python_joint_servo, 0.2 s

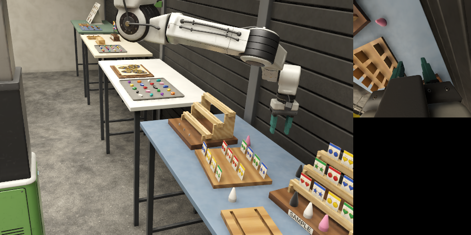R joints 43 86 -115 92 85 -66 -19, 889 -63 135, -1 0 -100, 94 -35 -1, 46. Torso joints 588. Base. Camera 50 -1043 671, 35 86 -38, 93 -36 5
arm.servo_j([0.754, 1.505, -2.003, 1.603, 1.492, -1.145, -0.335])
arm.gripper.move(0.046)
torso.move(0.588)
base.move(0.000, 0.000, 0.000)

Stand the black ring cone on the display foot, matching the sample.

arm.servo_j([0.793, 1.472, -2.014, 1.502, 1.499, -1.124, -0.415])
torso.move(0.590)
